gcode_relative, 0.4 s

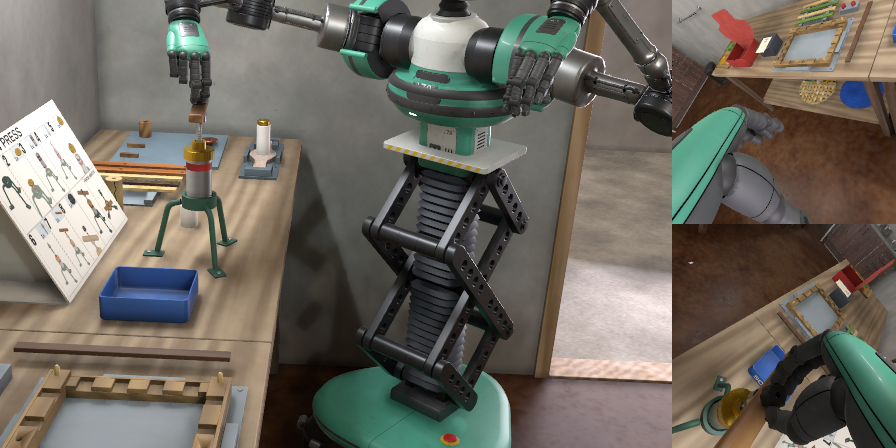R 604 -185 1130, 0 -1 -100, 52 85 -1, 18, tips 14 26 124, 24 61 125, 6 58 125, -9 40 58, -21 39 54. L 418 397 1198, 0 0 -100, -100 0 0, 96, tips 15 12 123, 21 -106 124, 4 -106 125, -13 -107 122, -28 -104 102. Base. Camera 1637 1009 1472, -73 -59 -35, -65 76 5

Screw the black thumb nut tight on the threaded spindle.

T1 G91 G1 X-0.9 Y-0.1 Z-0.1 A0.2 B0.3 C-44.5 S3.7
T1 M100 (ring) -0.4 0.9 -1.4
T1 M100 (little) -0.4 1.0 -0.9
